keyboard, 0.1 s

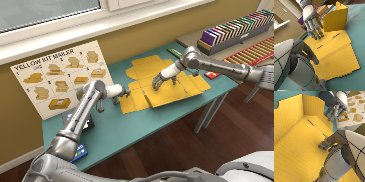R 127 634 594, -8 99 14, -97 -4 -23, 104, tips 9 -11 133, 25 108 136, 7 113 135, -11 113 131. L -119 638 508, 16 95 25, -82 27 -50, 26, tips 15 -21 122, 17 -79 123, 6 -47 80, -11 -43 71. Base. Camera 649, -5 75 66, 100 7 0

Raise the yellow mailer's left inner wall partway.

R> x13 L> x15
